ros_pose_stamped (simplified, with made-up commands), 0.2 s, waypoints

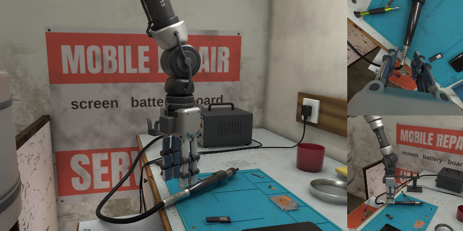R 219 -446 71, 0 0 -100, -72 -70 0, 43. Camera -415 -462 326, 98 5 -18, 5 -100 0
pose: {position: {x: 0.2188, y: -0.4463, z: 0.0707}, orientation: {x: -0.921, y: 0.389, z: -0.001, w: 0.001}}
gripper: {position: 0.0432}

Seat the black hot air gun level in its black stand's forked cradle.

pose: {position: {x: 0.2185, y: -0.4452, z: 0.0435}, orientation: {x: -0.920, y: 0.391, z: -0.001, w: 0.001}}
gripper: {position: 0.0314}
